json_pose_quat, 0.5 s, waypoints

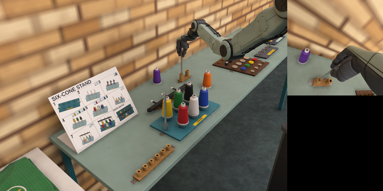R 865 -34 1024, 9 0 -100, 99 5 9, 2, tips 20 45 148, 31 67 150, 8 64 149, -13 48 77. Base. Camera -510 750 1667, 81 -29 -52, -37 -93 -7
{"arm": {"position": [0.865, -0.034, 1.024], "rotation": [0.031, 0.689, 0.723, 0.032], "gripper": 0.002, "thumb": [0.020, 0.045, 0.148], "index": [0.031, 0.067, 0.150], "middle": [0.008, 0.064, 0.149], "ring": [-0.013, 0.048, 0.077]}, "base": [0.000, 0.000, 0.000]}

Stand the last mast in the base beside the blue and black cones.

{"arm": {"position": [0.864, -0.034, 1.059], "gripper": 0.000, "thumb": [0.021, 0.053, 0.146], "index": [0.030, 0.062, 0.148], "middle": [0.008, 0.060, 0.148], "ring": [-0.013, 0.049, 0.072]}}
